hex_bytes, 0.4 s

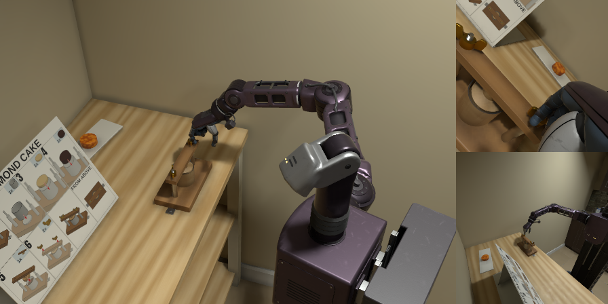R -76 1055 1212, 0 100 1, -99 0 17, 28, tips 12 11 105, 11 67 105, 6 36 62, -8 34 56, -18 33 50. Base. Camera 2042, 0 67 74, 100 1 0

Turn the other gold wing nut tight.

73F9337FD8077FE661A9A8008008008057F37FE800800800800800800800800800800800800
